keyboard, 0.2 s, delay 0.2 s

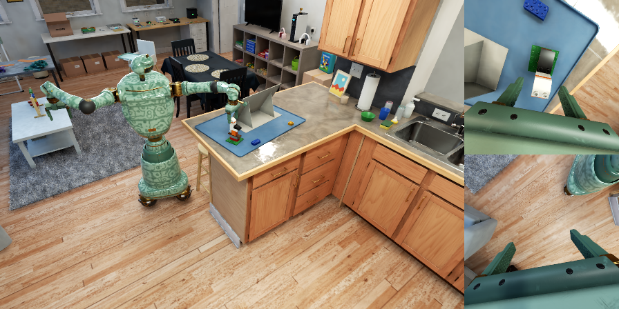R -1160 917 1628, 0 100 0, 97 0 25, 110. L 9 926 1628, 0 100 1, -57 1 -82, 71. Base. Camera 1098, 0 60 80, 100 0 0

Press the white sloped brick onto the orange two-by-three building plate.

L> r2 z9
